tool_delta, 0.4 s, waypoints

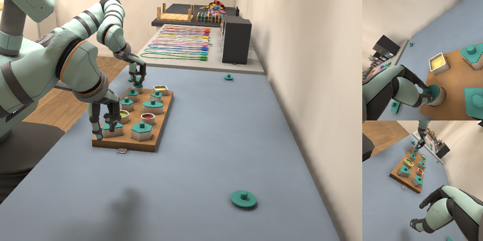R -141 322 623, 0 100 0, 43 0 90, 16, tips 12 19 104, 13 60 105, 6 36 62. L -140 398 1178, 1 100 1, -76 1 -65, 4, tips 13 -28 105, 13 -53 105, 5 -37 57. Base. Camera 463, 2 42 91, 100 -5 0

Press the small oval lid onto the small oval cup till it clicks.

R500500500500500500501t500500500i500501500m500500500 L484491475500500500511t500510500i500492500m500500502 B500500500
